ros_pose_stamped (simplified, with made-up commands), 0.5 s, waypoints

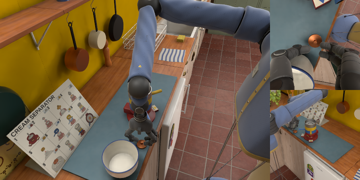R 579 119 972, 0 0 -100, -99 -15 0, 26, tips 0 -25 159, 15 23 160, -15 23 160. Base. Camera 383 686 1819, 27 -72 -64, -95 -31 -5
pose: {position: {x: 0.5790, y: 0.1192, z: 0.9715}, orientation: {x: -0.759, y: 0.651, z: -0.002, w: 0.001}}
gripper: {position: 0.0258}
thumb: {thumb_x: 0.0000, thumb_y: -0.0252, thumb_z: 0.1586}
index: {index_x: 0.0152, index_y: 0.0231, index_z: 0.1601}
middle: {middle_x: -0.0152, middle_y: 0.0231, middle_z: 0.1602}
base: {forward: 0.0000, left: 0.0000, turn_left: 0.000}

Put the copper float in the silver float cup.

pose: {position: {x: 0.5782, y: 0.1159, z: 0.9449}, orientation: {x: -0.759, y: 0.651, z: -0.002, w: 0.001}}
gripper: {position: 0.0097}
thumb: {thumb_x: 0.0000, thumb_y: -0.0189, thumb_z: 0.1587}
index: {index_x: 0.0152, index_y: 0.0133, index_z: 0.1601}
middle: {middle_x: -0.0152, middle_y: 0.0133, middle_z: 0.1602}
base: {forward: 0.0001, left: 0.0000, turn_left: 0.000}
